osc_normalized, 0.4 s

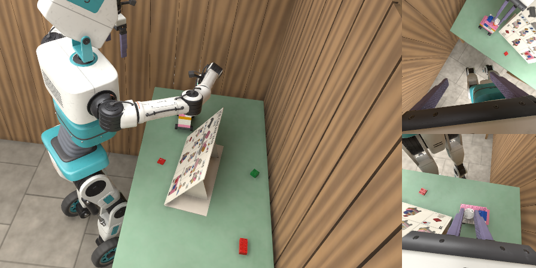R 523 -87 897, -30 27 -91, 66 75 0, 30. L 271 137 1195, 0 0 -100, 0 -100 0, 128. Base. Camera -361 -1124 2182, 47 49 -74, 79 -61 11

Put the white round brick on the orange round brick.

[-0.002, 0.001, 0.054, 0.000, 0.000, 0.000, 0.99, 0.000, 0.000, 0.000, 0.000, 0.000, 0.000, -1.00, 0.000, 0.000, 0.000]
